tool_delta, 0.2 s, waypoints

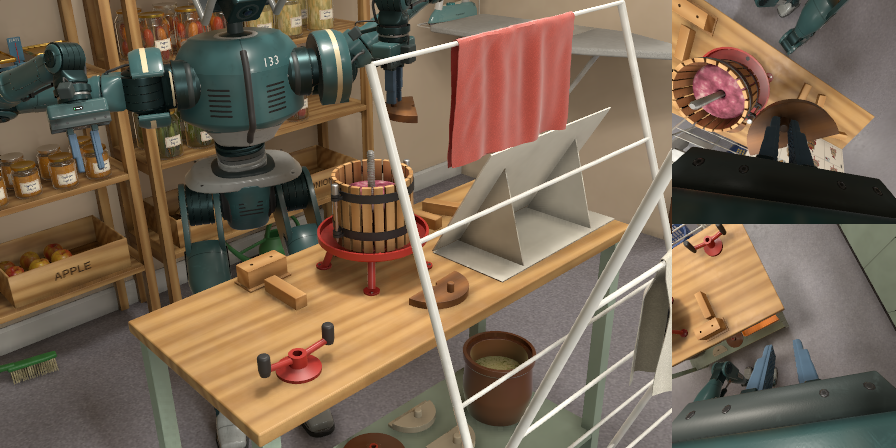R -499 487 1368, 18 91 -37, -90 0 -44, 26. L 104 439 1579, -1 100 0, 53 0 85, 13. Base. Camera 768, -2 42 91, 100 5 0

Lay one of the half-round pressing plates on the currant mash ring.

R500500500500500500500 L506470499501500518487 B500500500
